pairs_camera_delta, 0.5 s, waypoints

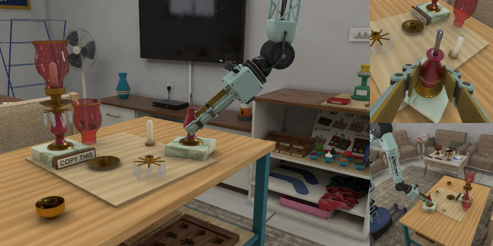R 26 4 1108, -76 64 13, -6 -27 96, 50. Base. Camera 390, 0 -97 -26

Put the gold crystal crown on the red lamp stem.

position x=+0 y=+1 z=+0 rotation rx=+0.2 ry=+0.0 rz=-0.1 grip=+27 | base forward=+0 left=+0 turn_left=+0.0
